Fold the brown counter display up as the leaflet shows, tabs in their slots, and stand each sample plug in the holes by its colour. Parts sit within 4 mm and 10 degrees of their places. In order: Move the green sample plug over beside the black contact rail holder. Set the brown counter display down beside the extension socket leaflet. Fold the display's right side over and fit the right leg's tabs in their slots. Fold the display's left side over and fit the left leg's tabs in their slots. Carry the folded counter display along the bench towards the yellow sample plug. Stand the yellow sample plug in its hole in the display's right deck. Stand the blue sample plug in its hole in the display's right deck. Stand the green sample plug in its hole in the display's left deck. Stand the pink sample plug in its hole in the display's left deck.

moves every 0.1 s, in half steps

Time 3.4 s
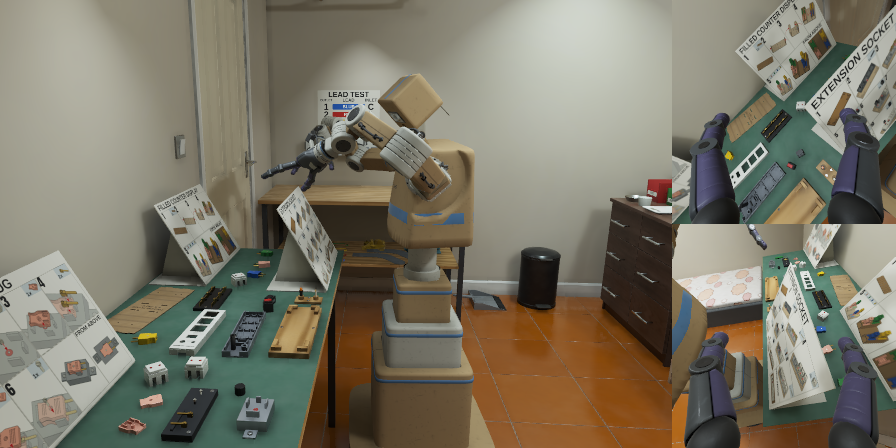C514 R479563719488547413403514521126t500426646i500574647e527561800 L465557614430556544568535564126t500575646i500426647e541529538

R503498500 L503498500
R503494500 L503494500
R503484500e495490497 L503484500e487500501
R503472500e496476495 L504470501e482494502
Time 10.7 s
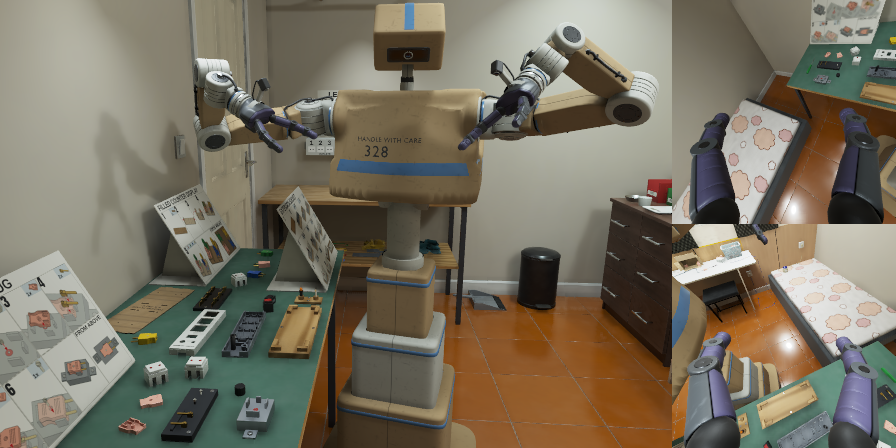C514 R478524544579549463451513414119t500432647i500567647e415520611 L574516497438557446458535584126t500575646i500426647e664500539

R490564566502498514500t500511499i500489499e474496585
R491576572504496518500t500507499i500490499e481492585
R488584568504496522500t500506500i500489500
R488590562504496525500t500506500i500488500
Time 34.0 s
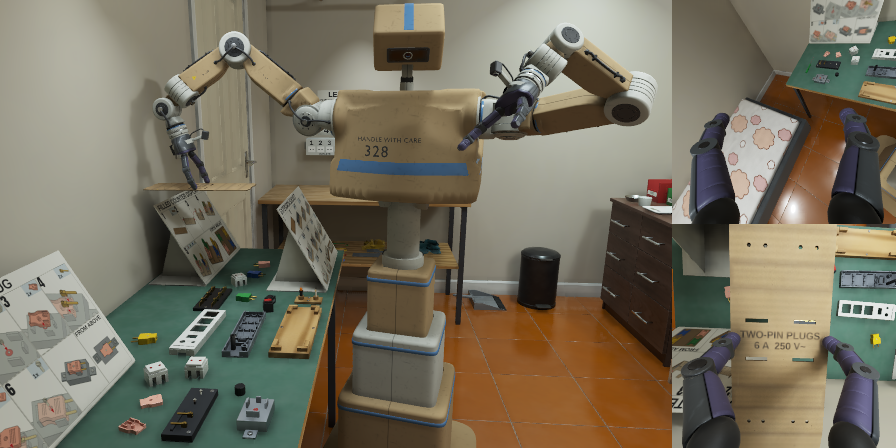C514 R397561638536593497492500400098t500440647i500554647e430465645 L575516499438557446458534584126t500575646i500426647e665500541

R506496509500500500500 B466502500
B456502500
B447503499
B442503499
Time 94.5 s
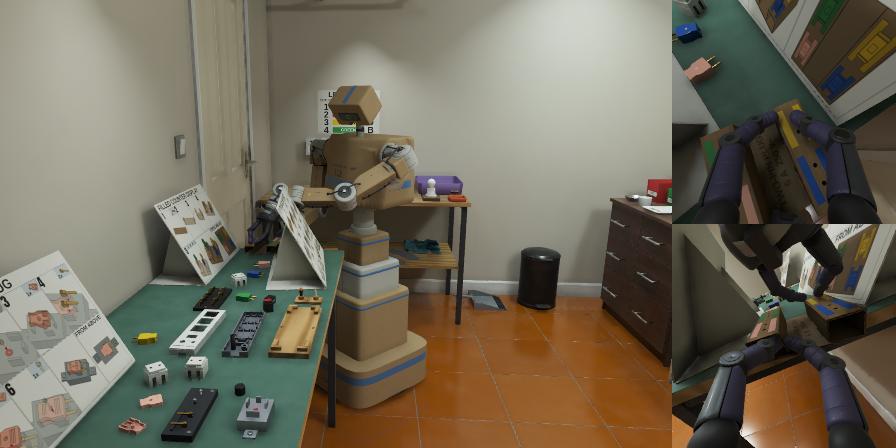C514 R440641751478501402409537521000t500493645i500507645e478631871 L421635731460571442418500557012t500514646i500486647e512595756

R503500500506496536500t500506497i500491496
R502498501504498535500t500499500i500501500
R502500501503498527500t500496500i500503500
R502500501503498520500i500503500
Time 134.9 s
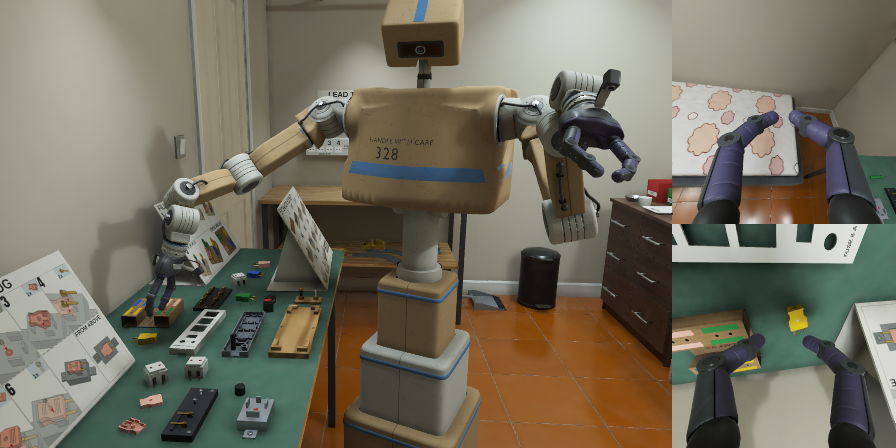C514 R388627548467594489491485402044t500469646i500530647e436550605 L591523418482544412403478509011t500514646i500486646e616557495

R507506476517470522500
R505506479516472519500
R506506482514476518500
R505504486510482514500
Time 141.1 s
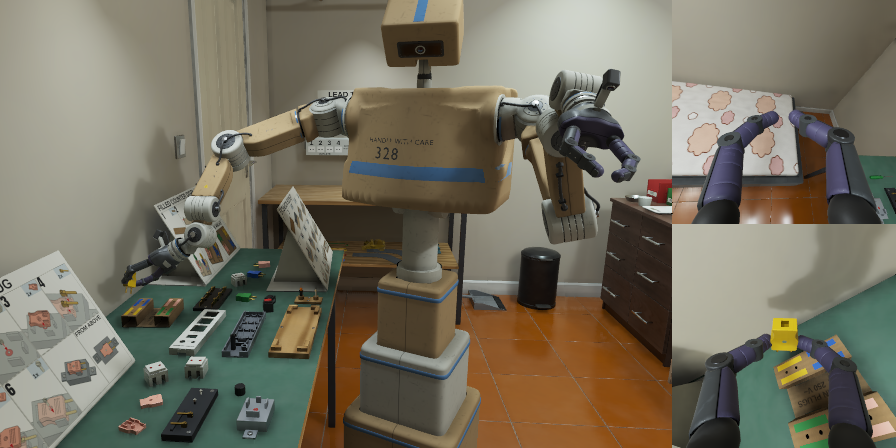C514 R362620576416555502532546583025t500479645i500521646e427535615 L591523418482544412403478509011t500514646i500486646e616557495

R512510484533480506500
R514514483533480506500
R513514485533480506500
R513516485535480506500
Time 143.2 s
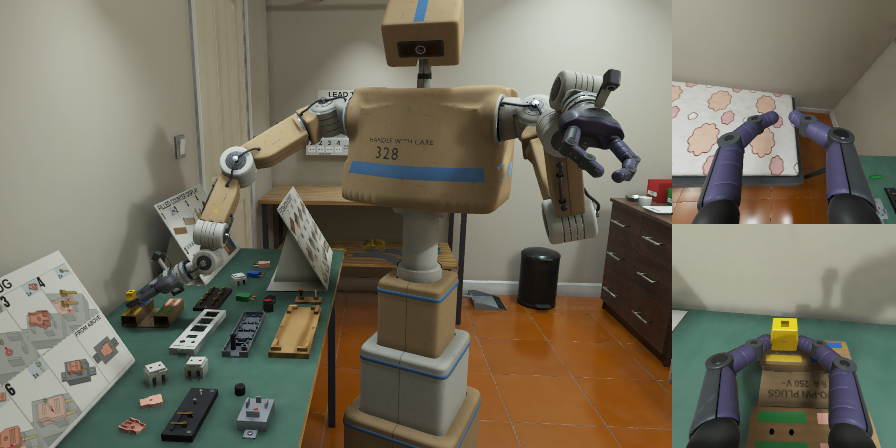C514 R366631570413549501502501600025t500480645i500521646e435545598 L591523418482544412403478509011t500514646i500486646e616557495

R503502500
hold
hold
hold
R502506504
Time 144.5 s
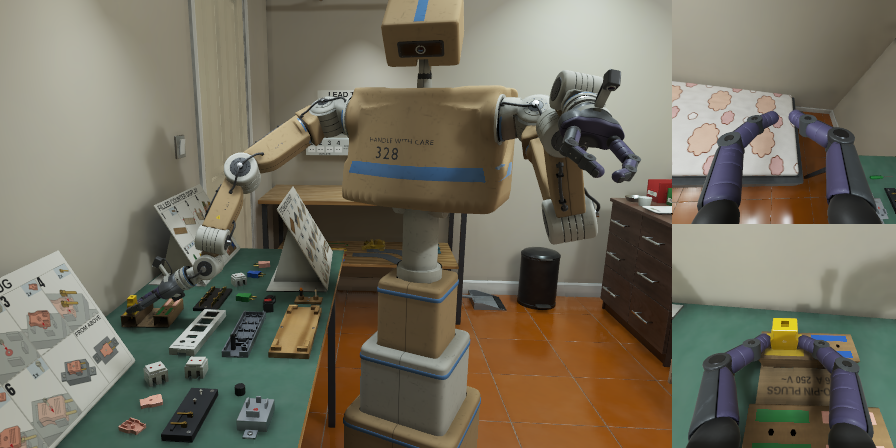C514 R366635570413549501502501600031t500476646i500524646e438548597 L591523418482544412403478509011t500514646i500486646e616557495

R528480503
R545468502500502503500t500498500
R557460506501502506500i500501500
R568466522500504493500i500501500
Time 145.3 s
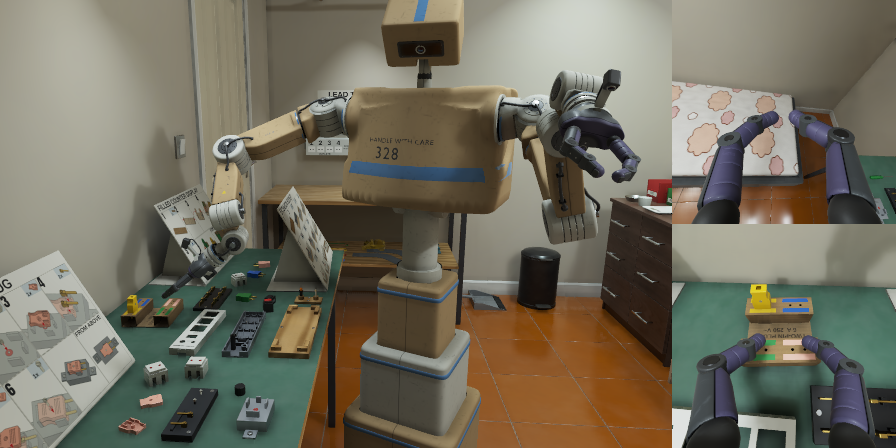C514 R390627580424565504508504600043t500470646i500529646e428537614 L591523418482544412403478509011t500514646i500486646e616557495

R571496583496508465500
R569498589496506465500
R565498591496506465500
R562500596496506465500
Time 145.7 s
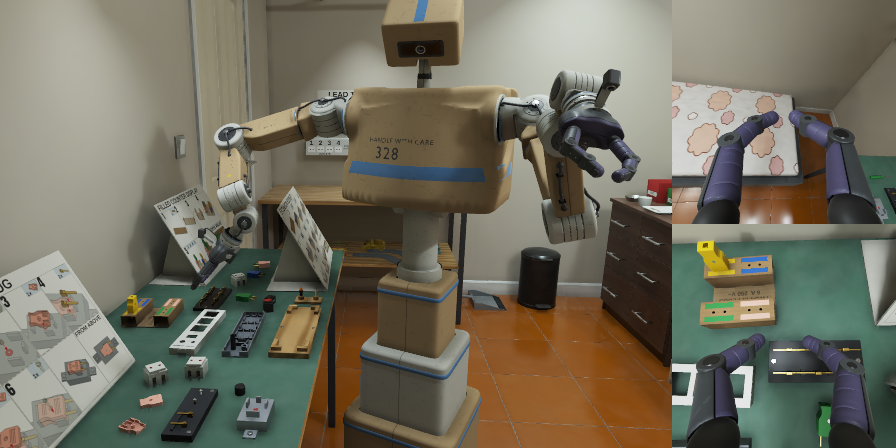C514 R405627597442581504513505599044t500470646i500530646e426530632 L591523418482544412403478509011t500514646i500486646e616557495

R560498599496506465500
R555498603494504464500
R550496602495504462500
R545496606493504461500
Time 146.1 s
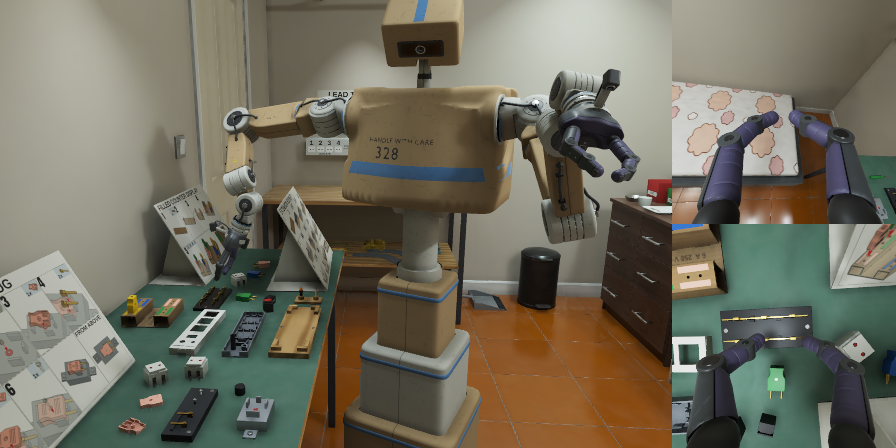C514 R415627615460592503517505598044t500470646i500530646e430518652 L591523418482544412403478509011t500514646i500486646e616557495

R542494603493504461500
R535494603492504463500e539448562
R529494601493504461500e534460546
R522496597493504461500e524474529
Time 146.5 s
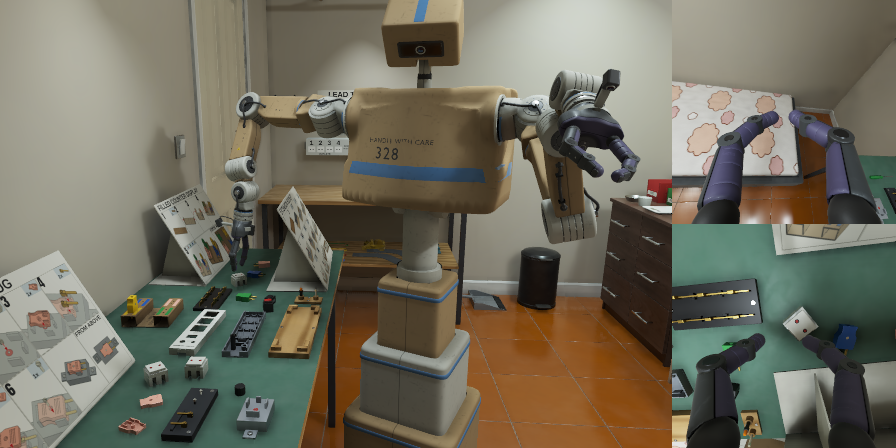C514 R423627636486599499521504598044t500470646i500530646e438507665 L591523418482544412403478509011t500514646i500486646e616557495

R518498589495504459500e511488513
R514500581495504459500
R509502573493504461500
R505506558494502467500
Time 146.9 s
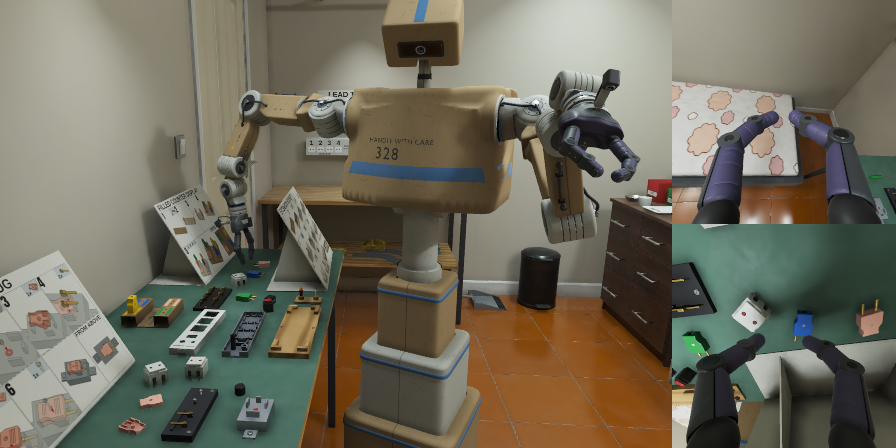C514 R427627656518598494525501597044t500470646i500530646e439507666 L591523418482544412403478509011t500514646i500486646e616557495

R505508545496502475500
R503504527499502484500
hold
hold
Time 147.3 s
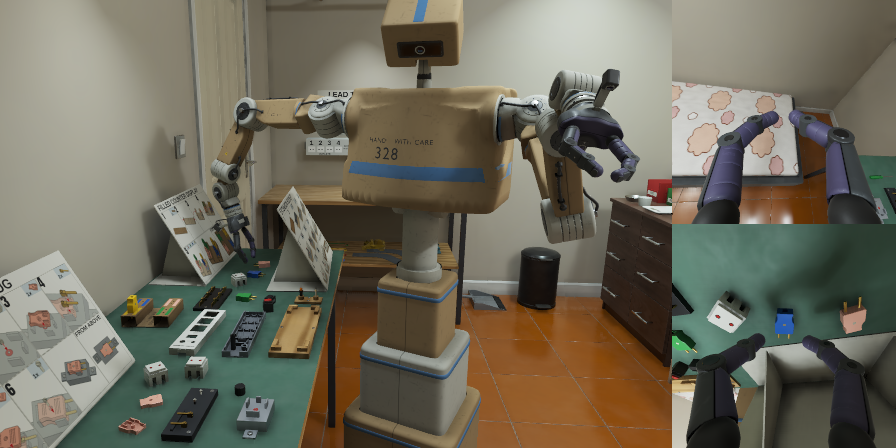C514 R427629662530595492526500597044t500470646i500530646e436511662 L591523418482544412403478509011t500514646i500486646e616557495

hold
R503498500
hold
R503498500
R504498498
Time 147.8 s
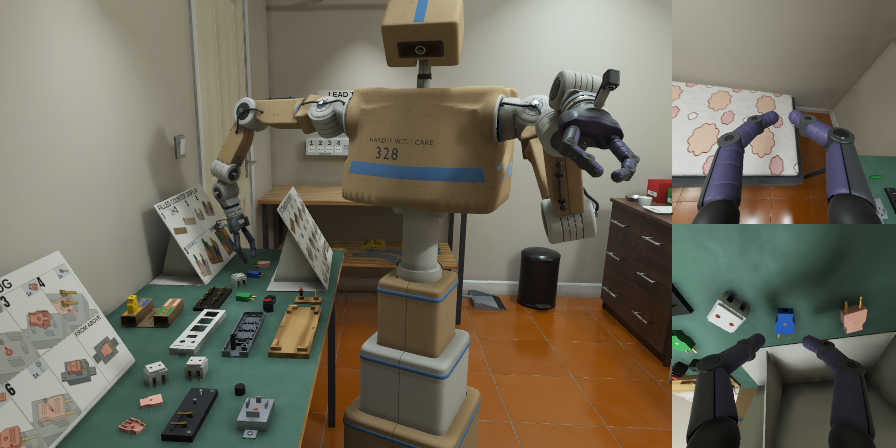C514 R428629662530595492526499597044t500470646i500530646e436511662 L591523418482544412403478509011t500514646i500486646e616557495

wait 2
R502498501
hold
R507508500
R514526500
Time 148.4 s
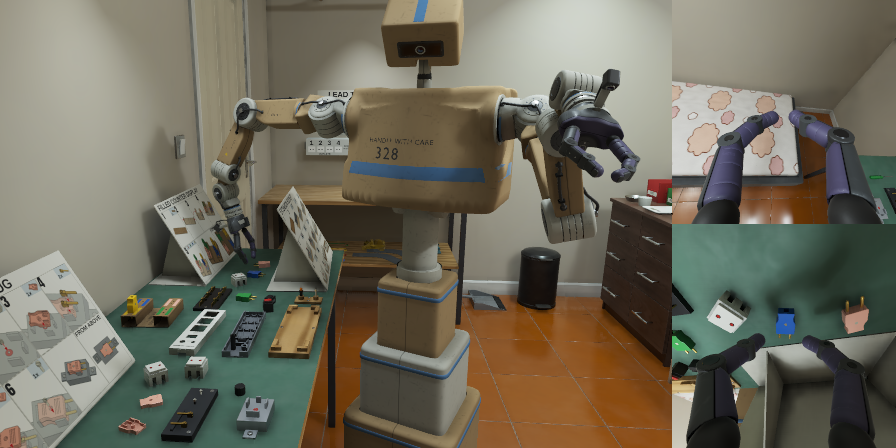C514 R428629661530595492526500597044t500470646i500530646e435512662 L591523418482544412403478509011t500514646i500486646e616557495

R520540499
R520542499499502502500
R518538498
R516534499
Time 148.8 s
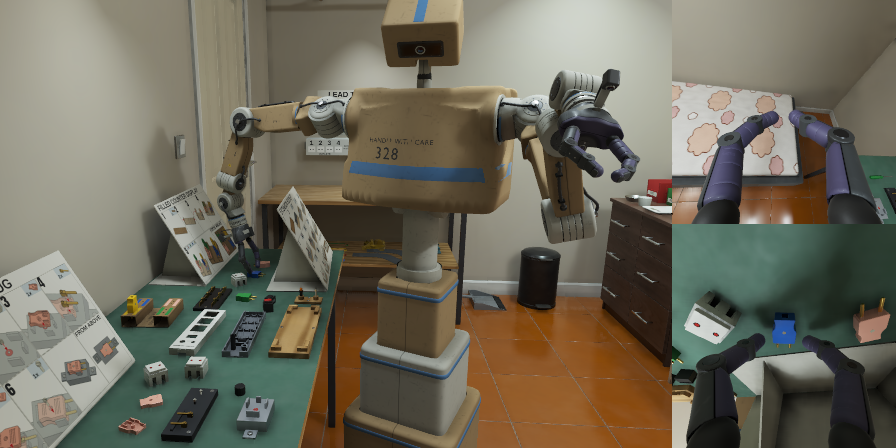C514 R431638661530595492527500596044t500470646i500530646e433518658 L591523418482544412403478509011t500514646i500486646e616557495

R511524498500500500500t500511500i500488500
R507510500
R504502501t500502500i500498500
Rt500505498i500491497
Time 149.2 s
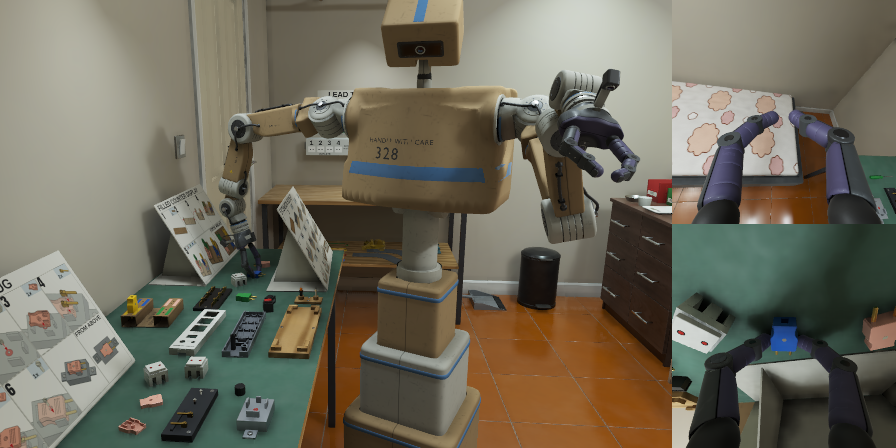C514 R433642661530595492527500596029t500477646i500522647e432521655 L591523418482544412403478509011t500514646i500486646e616557495

Rt500513495i500480492
Rt500522492i500469486
R501484498501500506500t500521492
R501460496501498513500
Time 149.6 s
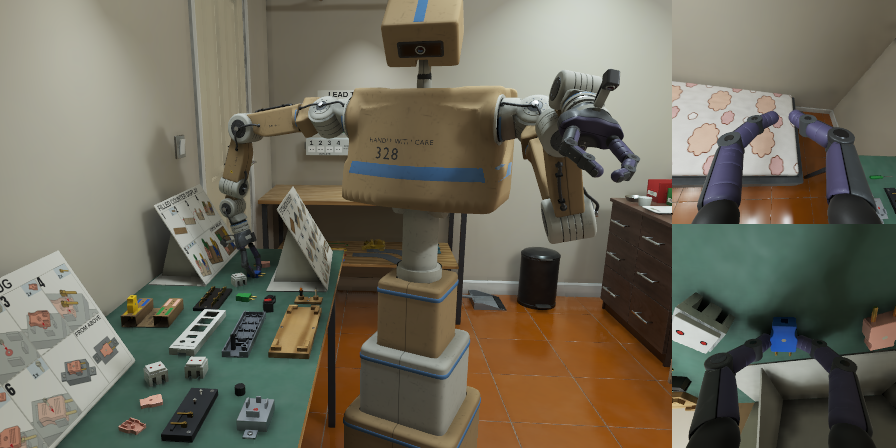C514 R433641661529595492527500596025t500479645i500520646e433520656 L591523418482544412403478509011t500514646i500486646e616557495

R495440489504498522500i500470487e521428542 Le497500500
R488432479505496531500
R476430468506494536500
R465428453505494538500
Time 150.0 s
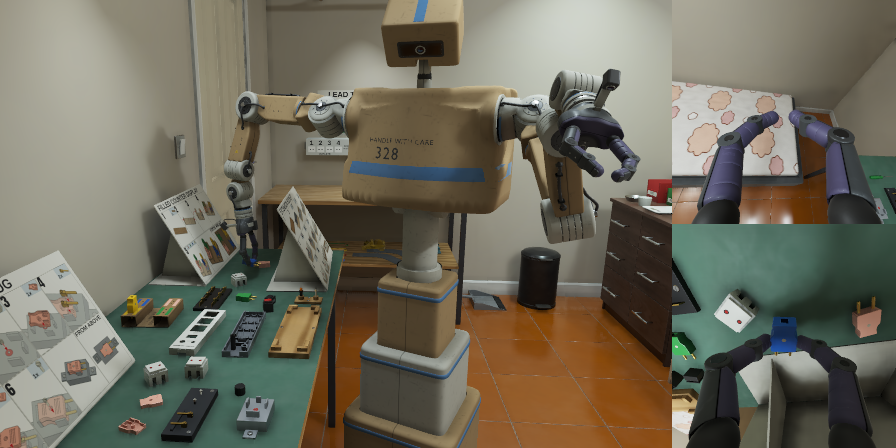C514 R429629656509600496524502597025t500479645i500520646e438504665 L591523418482544412403478509011t500514646i500486646e616557495

R456432444504496535500
R450434435504496535500
R445442432504496535500
R443448428504496535500
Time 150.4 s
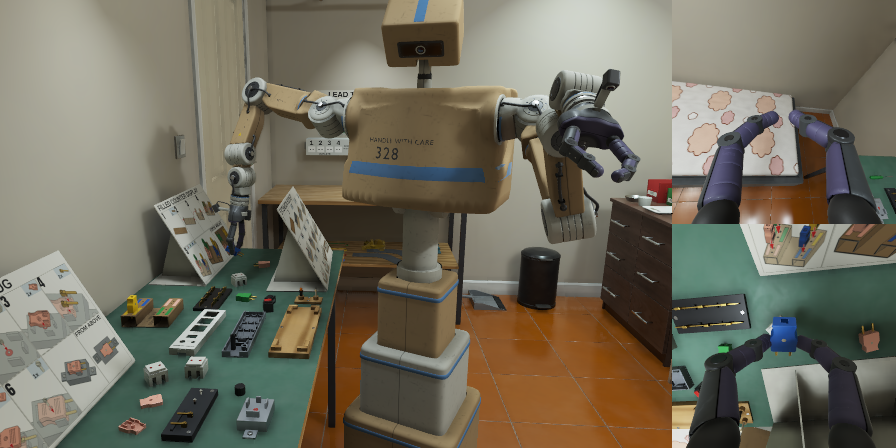C514 R418616644484599499520504598025t500479645i500520646e442497668 L591523418482544412403478509011t500514646i500486646e616557495

R441456424504496532500
R440464423504496532500
R437472423504496532500
R435480419504496532500
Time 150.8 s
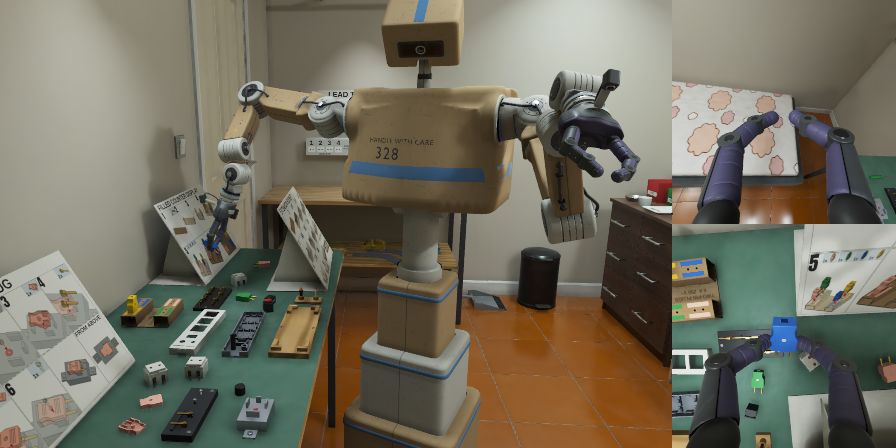C514 R404608628461592502516505599025t500479645i500520646e438501664 L591523418482544412403478509011t500514646i500486646e616557495

R435488419506496533500
R436496420506496533500
R436506420504496535500
R436516420504496535500
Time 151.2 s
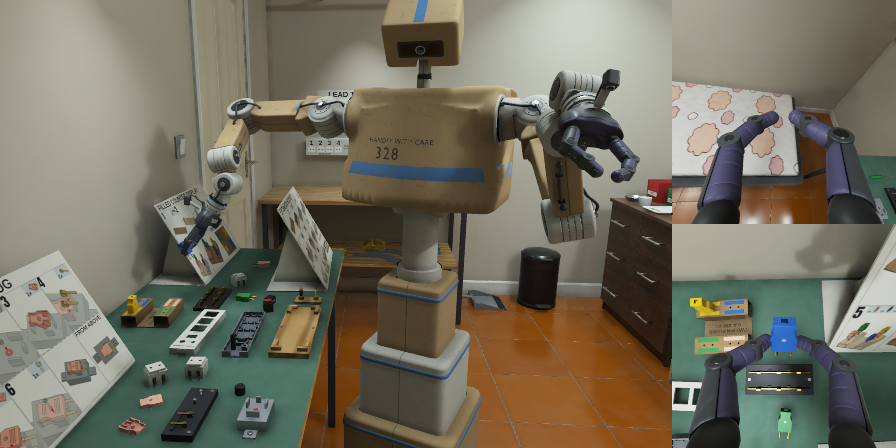C514 R389607611441581503512505599025t500479645i500520646e431514653 L591523418482544412403478509011t500514646i500486646e616557495

R436526420505496538500
R440534425505496538500e487574425
R445544432505496538500
R449548437507496539500
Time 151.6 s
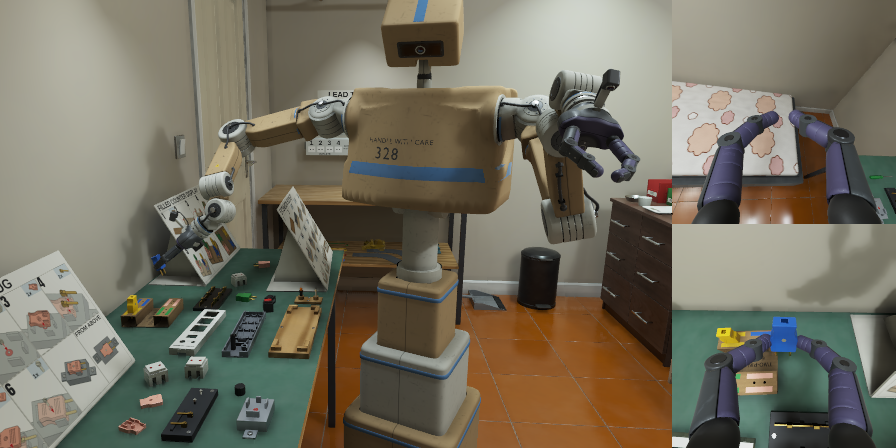C514 R375614594422563504508504600025t500479645i500520646e427530638 L591523418482544412403478509011t500514646i500486646e616557495

R462554453507496539500
R469554464507494539500
R479546475505492538500
R486538482504492532500
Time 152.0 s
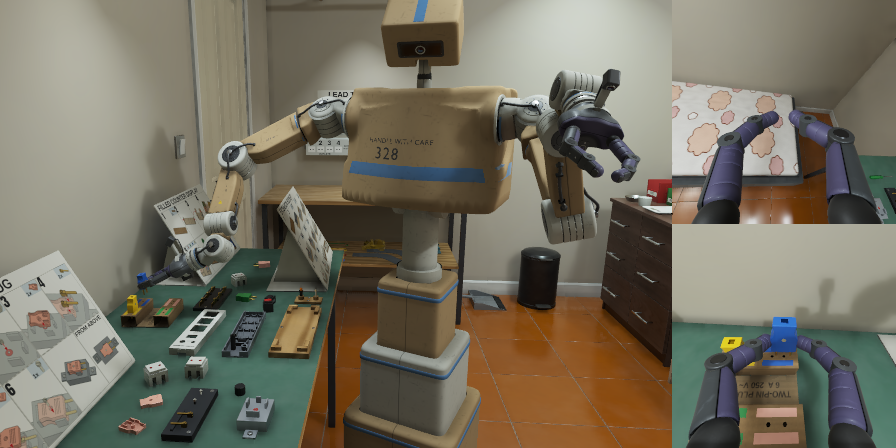C514 R368625586408540504505501600025t500479645i500520646e431545620 L591523418482544412403478509011t500514646i500486646e616557495

R495522489502494521500
R500510497
hold
hold
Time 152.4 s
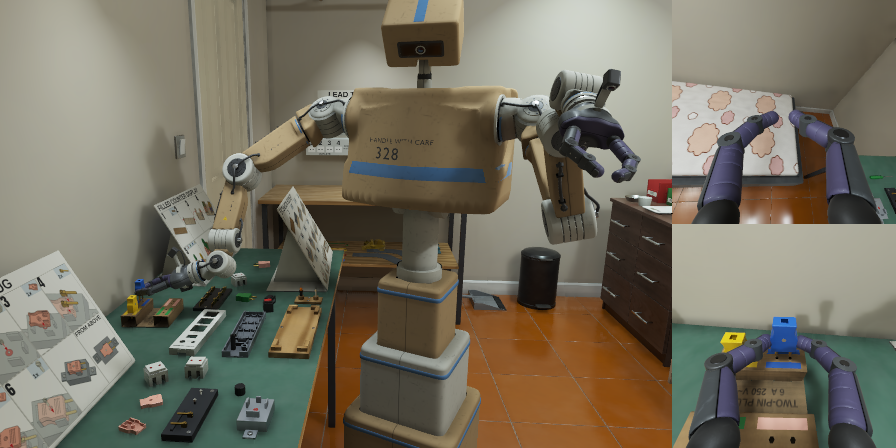C514 R366628584405531503503500600025t500479645i500520646e434550615 L591523418482544412403478509011t500514646i500486646e616557495

hold
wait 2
R503494502
hold
hold
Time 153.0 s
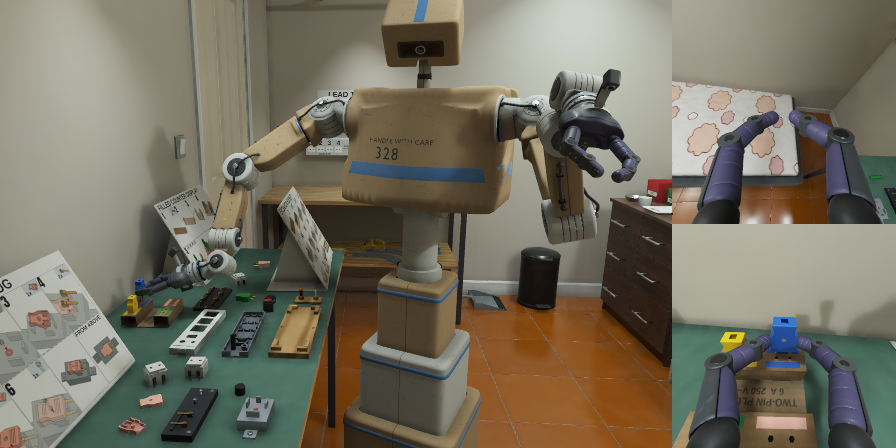C514 R367628585405531502502500600025t500479645i500520646e434550615 L591523418482544412403478509011t500514646i500486646e616557495

R500496503
hold
hold
R502498501500500503500
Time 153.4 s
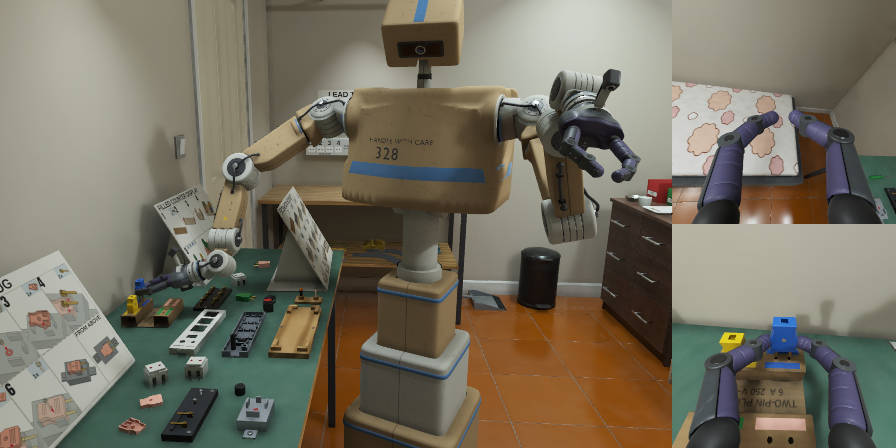C514 R366628585405531502503500600025t500479645i500520646e434550615 L591523418482544412403478509011t500514646i500486646e616557495

R502502501
R503504500
R502504497
R502502501
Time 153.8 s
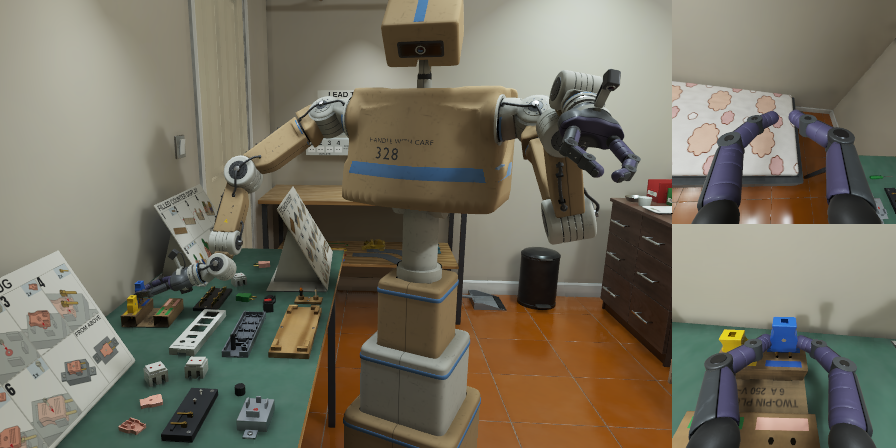C514 R366630584405530502502500600025t500479645i500520646e435552614 L591523418482544412403478509011t500514646i500486646e616557495

R503500507
R502500504
R503500500
R503502500
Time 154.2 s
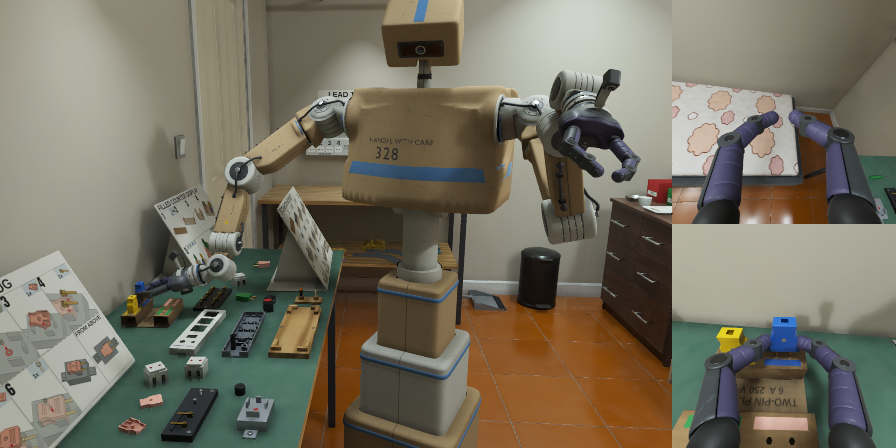C514 R366630585405530502502500600025t500479645i500520646e436553614 L591523418482544412403478509011t500514646i500486646e616557495

R502502501
R502500501
hold
hold
hold
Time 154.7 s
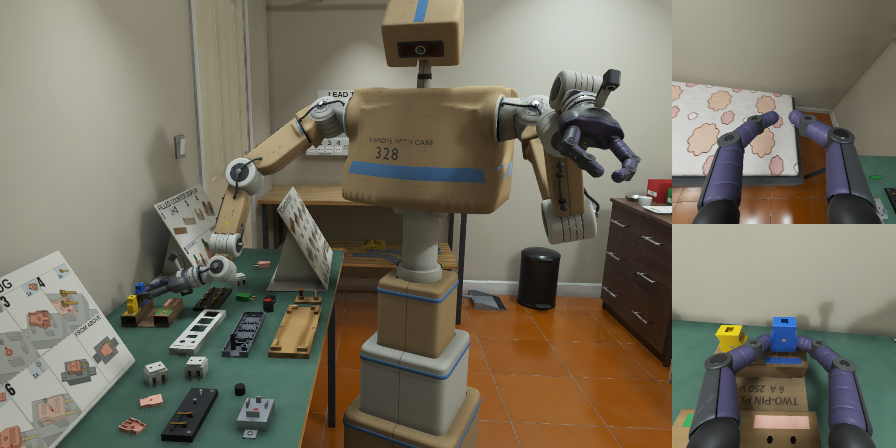C514 R366631585405530502502500600025t500479645i500520646e437553613 L591523418482544412403478509011t500514646i500486646e616557495

R502506501
R502514501
R502512501
R504506501t500515494i500477491
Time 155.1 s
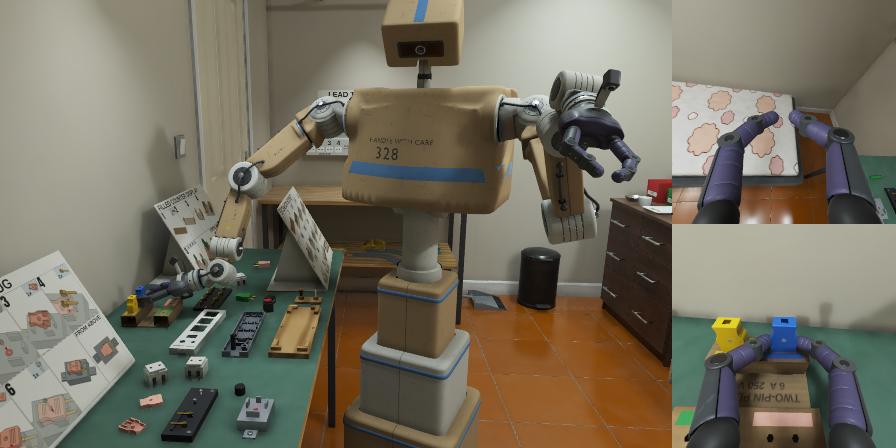C514 R366634585405530502503500600025t500479645i500520646e439556612 L591523418482544412403478509011t500514646i500486646e616557495

R503498502t500505499i500492498
Rt500499500i500501500
R502494501t500497500i500503500
R503494500t500496500i500504500
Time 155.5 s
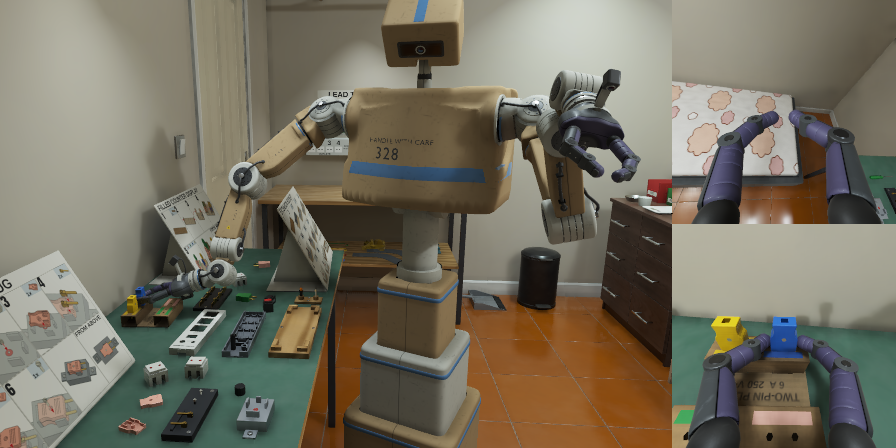C514 R366634585405530502502500600030t500476645i500523646e439556612 L591523418482544412403478509011t500514646i500486646e616557495

R514490500
R528486503500502497500t500499500i500503500
R529482504498502489500t500499500
R528480505498502479500
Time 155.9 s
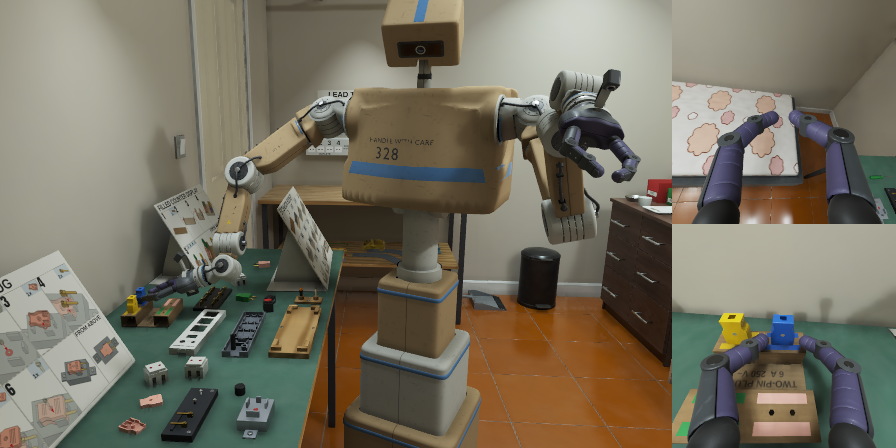C514 R371632585407535503503500600035t500474646i500526646e436553614 L591523418482544412403478509011t500514646i500486646e616557495

R530476506496502470500t500499500i500501500
R535472510497502463500t500496500i500504500
R538472512496502460500
R543474516495502462500
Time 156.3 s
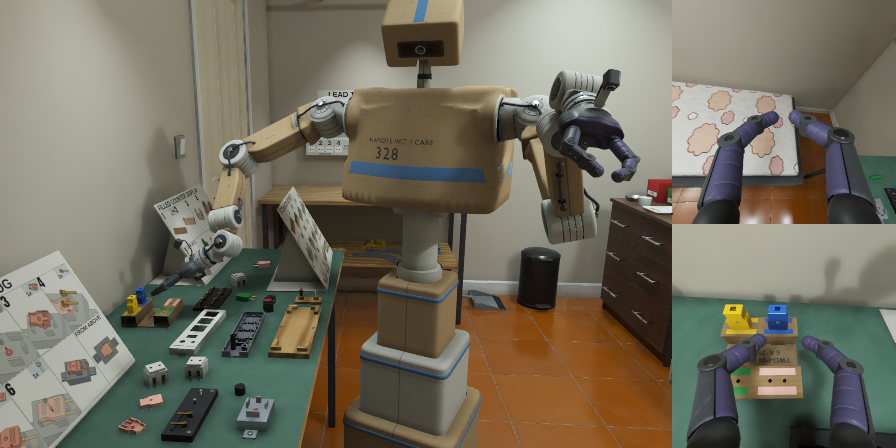C514 R379628587419558503505502600042t500470646i500529646e430543627 L591523418482544412403478509011t500514646i500486646e616557495

R545476520497502463500
R547478524497502463500
R550480526496504460500
R552484530496504460500
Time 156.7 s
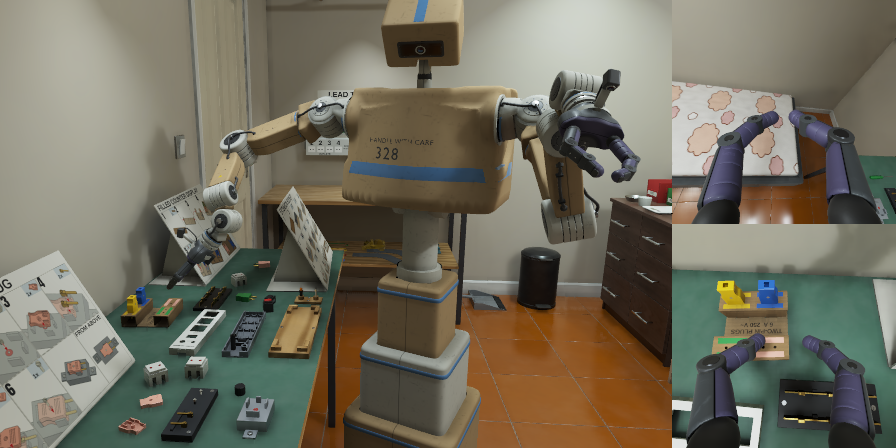C514 R389624591436577502507503600044t500470646i500530646e429536637 L591523418482544412403478509011t500514646i500486646e616557495

R554486534497504459500
R556490532499504460500
R557492533497504459500
R556494532496504460500
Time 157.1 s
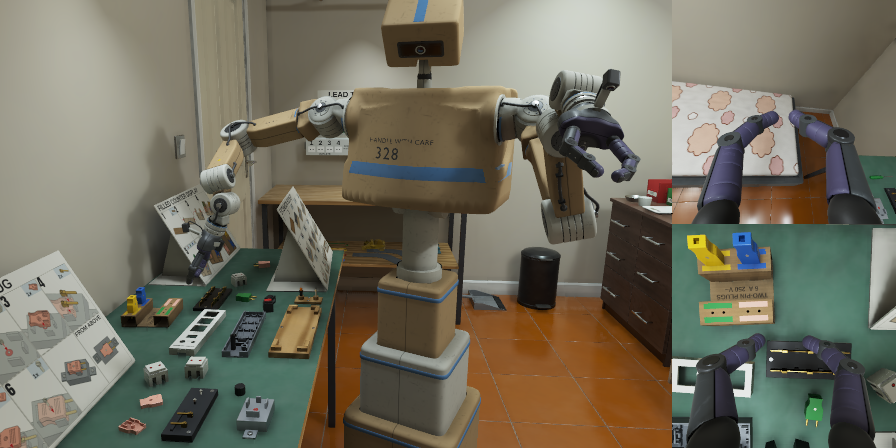C514 R400623598460592501509503599044t500470646i500530646e428529642 L591523418482544412403478509011t500514646i500486646e616557495

R556494532496504460500
R556496532497504459500
R553500533497504459500
R550502530496502460500
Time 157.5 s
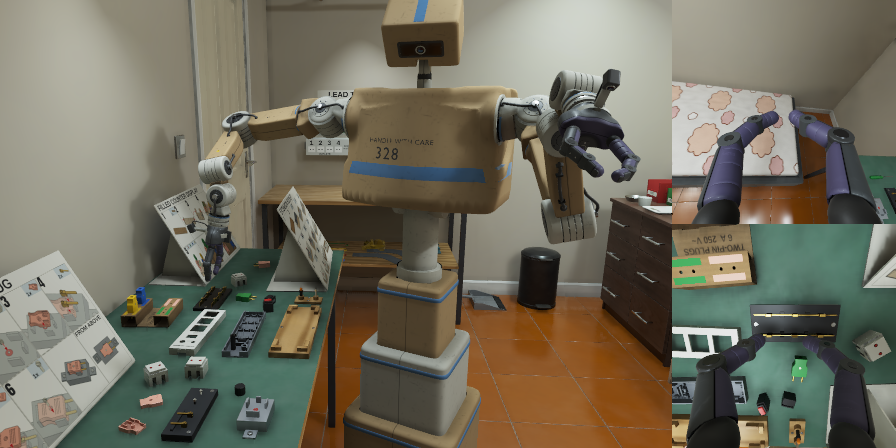C514 R412623604486599499513502599044t500470646i500530646e429522647 L591523418482544412403478509011t500514646i500486646e616557495

R547504526496502460500
R546506525496502460500
R541508522496504460500
R536510518496504460500
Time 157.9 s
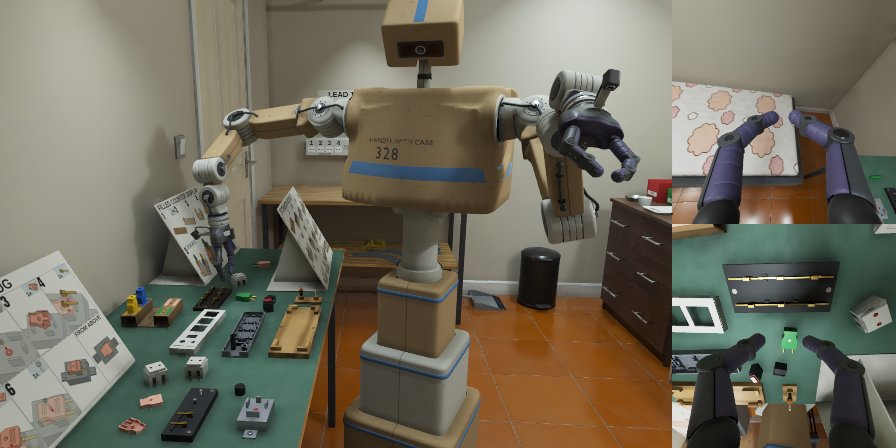C514 R421625608514599496515502599044t500470646i500530646e429520649 L591523418482544412403478509011t500514646i500486646e616557495

R531514515496502460500
R526516511497502463500
R520516507498502469500
R515512503497502476500
